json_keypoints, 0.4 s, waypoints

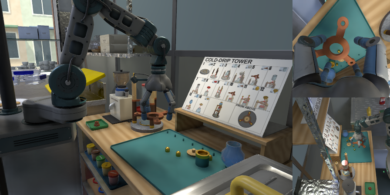R 463 -205 943, 0 0 -100, 99 15 0, 121, tips 0 -70 157, 62 0 158, 0 70 158, -62 0 158. Base. Camera 19 -871 1192, 49 84 -23, 86 -50 0
{"arm": {"points": [462.7, -204.2, 1063.4, 393.1, -215.3, 943.3, 532.6, -194.1, 943.4], "thumb": [0.0, -69.6, 157.4], "index": [62.1, 0.0, 157.9], "middle": [0.0, 70.4, 157.6], "ring": [-61.9, 0.0, 157.5]}, "base": [0.0, 0.0, 0.000]}

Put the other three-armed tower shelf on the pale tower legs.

{"arm": {"points": [511.9, -100.8, 1160.1, 450.3, -115.5, 1040.3, 573.1, -86.5, 1040.0], "thumb": [0.0, -64.4, 157.7], "index": [62.0, 0.0, 158.0], "middle": [0.0, 61.5, 157.9], "ring": [-61.7, 0.0, 157.6]}}
